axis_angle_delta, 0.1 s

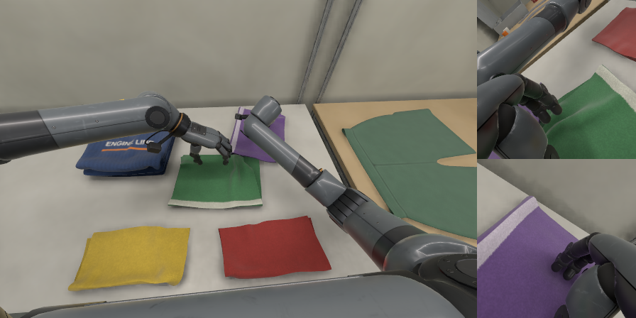R 673 -144 842, 4 -1 -100, 96 -28 4, 71, tips 16 3 123, 27 90 125, 6 90 125, -16 90 121. L 469 46 925, -1 -6 -100, 1 100 -6, 62, tips 17 -8 124, 27 -86 125, 6 -86 125, -16 -86 121. Base. Head -5 52. Camera 124 -6 1366, 61 -5 -79, -9 -100 0

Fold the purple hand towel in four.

right position: 0.3 0.5 -0.2; rotation: 0.28 -0.96 -0.03 0.2; gripper: 7.0; thumb: 0.1 0.1 0.0; index: 0.0 0.0 0.0; middle: 0.0 0.0 0.0; ring: 0.0 0.0 0.0
left position: 0.0 0.0 0.0; gripper: 6.2; thumb: 0.0 0.0 0.0; index: 0.0 0.0 0.0; middle: 0.0 0.0 0.0; ring: 0.0 0.0 0.0
base: 0.0 0.0 0.0
